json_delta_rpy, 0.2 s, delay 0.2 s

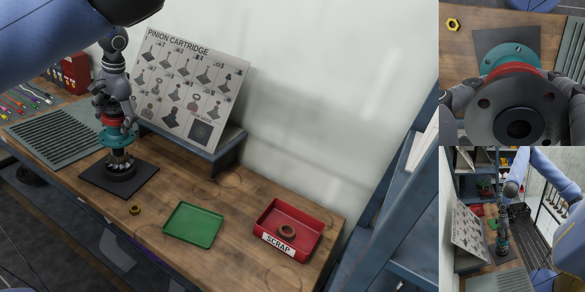R 551 127 211, -5 4 -100, -60 80 6, 50, tips 0 -37 176, 15 35 178, -15 36 178. Base. Camera 528 -716 744, 33 74 -59, 94 -33 11

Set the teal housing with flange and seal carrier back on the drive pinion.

{"arm": {"position": {"x": 0.4, "y": 0.0, "z": -20.7}, "grip": 0.23}}
